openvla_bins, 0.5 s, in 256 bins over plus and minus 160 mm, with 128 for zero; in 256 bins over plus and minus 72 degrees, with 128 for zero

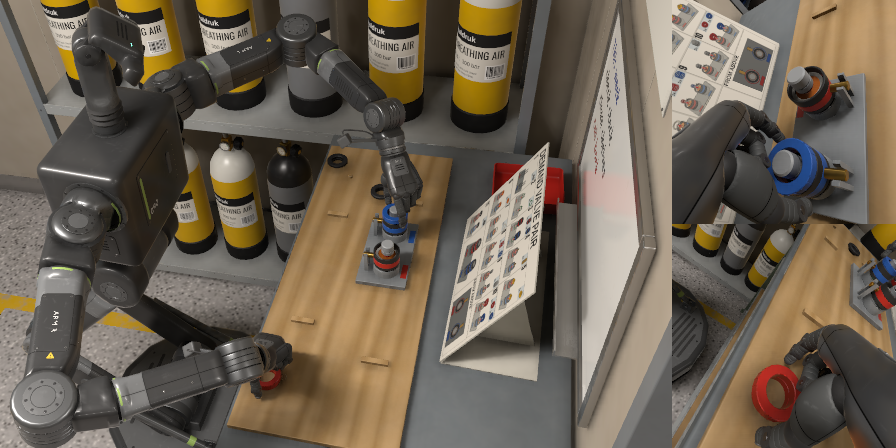R -139 295 1409, 5 71 71, 27 -69 67, 49, tips 15 3 125, 15 91 125, 6 43 74, -10 40 66, -21 39 60. L 136 -28 1623, 5 70 71, -33 -66 68, 43, tips 16 -7 124, 15 -86 125, 6 -43 71, -10 -40 61, -22 -41 54. Base. Camera 2049, -5 -71 -70

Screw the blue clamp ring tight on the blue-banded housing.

128 128 128 128 128 128 132 128 128 128 128 128 128 128 128 128 128 128 128 128 128 128 128 129 128 125 85 86 116 127 128 128 128 128 128 128 127 129 128 128 130 128 128 130 128 128 128
